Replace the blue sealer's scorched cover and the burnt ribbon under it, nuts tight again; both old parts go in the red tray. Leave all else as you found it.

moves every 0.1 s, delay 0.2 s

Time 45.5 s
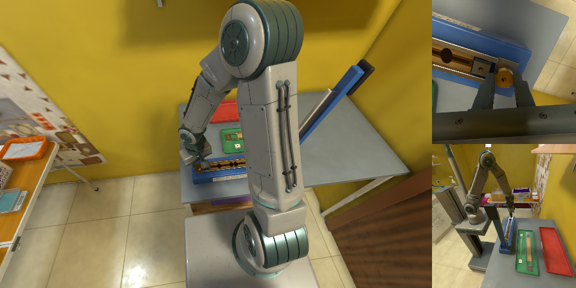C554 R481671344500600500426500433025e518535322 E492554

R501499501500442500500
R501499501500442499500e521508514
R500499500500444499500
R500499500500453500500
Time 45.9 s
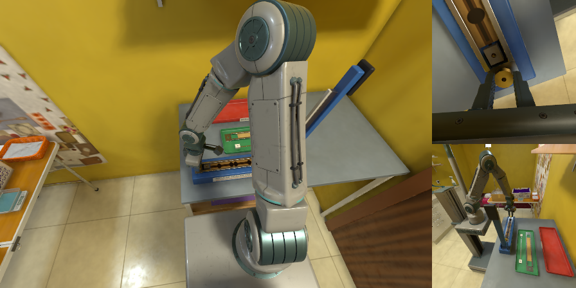C554 R481671344500600500499500400025e525537327 E492554

R500498500500464500500
R500499500500480500500
hold
hold
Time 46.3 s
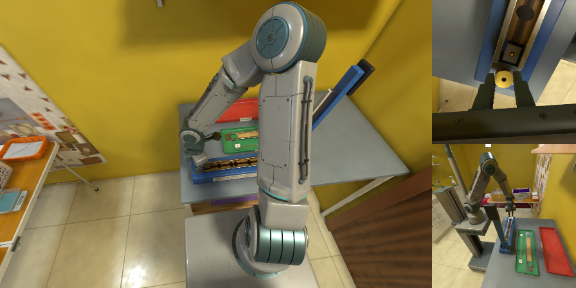C554 R481670344500600500557500418025e531539330 E492554

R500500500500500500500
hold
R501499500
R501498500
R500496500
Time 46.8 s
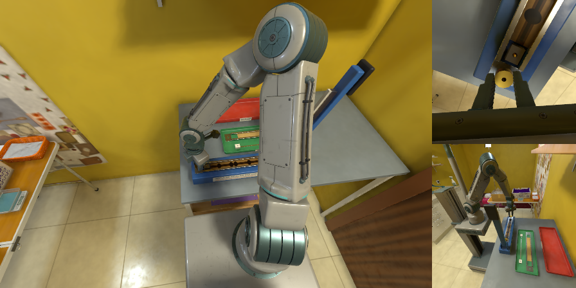C554 R481670344500600500559500419025e531540330 E492554

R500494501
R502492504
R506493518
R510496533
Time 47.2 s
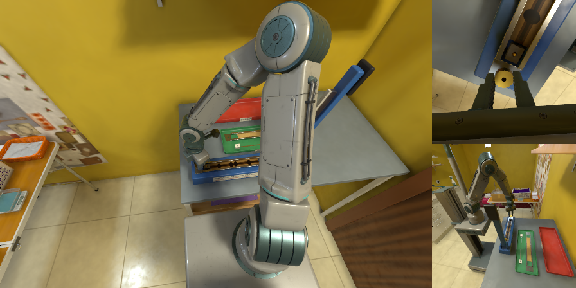C554 R481668345500600500559500419025e532539329 E492554

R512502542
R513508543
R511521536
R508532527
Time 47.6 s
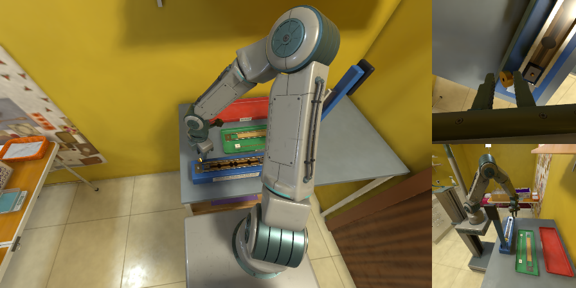C554 R486668360500600500559500419011e538543334 E492554

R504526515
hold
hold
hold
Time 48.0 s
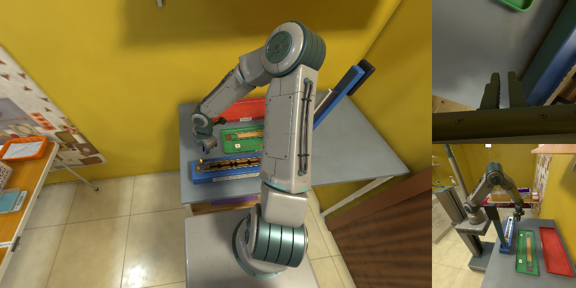C554 R488678367500600500559500419011e538551341 E492554

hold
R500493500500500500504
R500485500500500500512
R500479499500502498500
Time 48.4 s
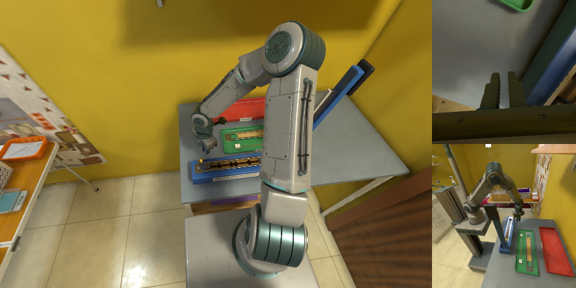C554 R488677367500600500559500419011e538550340 E492554

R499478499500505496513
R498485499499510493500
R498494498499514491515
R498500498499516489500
